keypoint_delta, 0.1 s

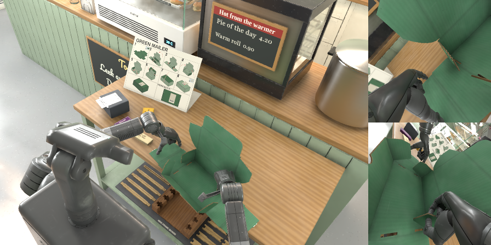R 203 1051 704, 18 96 21, -20 -17 97, 0, tips 17 32 108, 20 47 105, 7 45 63, -10 43 56, -22 42 50. L -21 1081 933, -7 100 -4, -86 -8 -51, 72, tips 15 12 123, 15 -107 123, 7 -44 75, -10 -40 66, -21 -39 59. Base. Camera 1896, 3 70 72, 100 -5 0

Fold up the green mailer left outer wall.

R502501498500501499498499507t501514490i504483484m500500500r500500500l500500500 L487502486507498495493499499t500500500i500503501m500500500r500500500l501500500 B500500500
